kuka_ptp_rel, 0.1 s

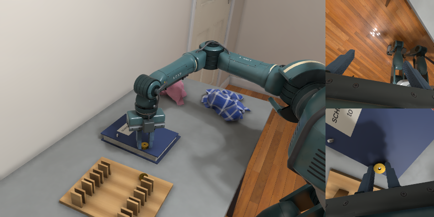R joints 92 50 -97 95 -89 85 123, 492 -255 48, 0 0 -100, -98 -20 0, 25. L joints 25 128 -2 116 133 -96 19, 273 390 295, 0 0 -100, 0 -100 0, 110. Torso joints 261. Base. Camera 531 490 645, -10 -85 -52, -99 8 7

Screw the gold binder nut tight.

R: PTP_REL {A1 0.07, A2 -0.09, A3 -0.32, A4 -0.08, A5 0.01, A6 -0.29, A7 6.21}
R: GRIP(21.3)
L: PTP_REL {A1 0.08, A2 -0.10, A3 -0.19, A4 0.19, A5 -0.14, A6 0.14, A7 0.06}
SET_torso({t1 1.3})
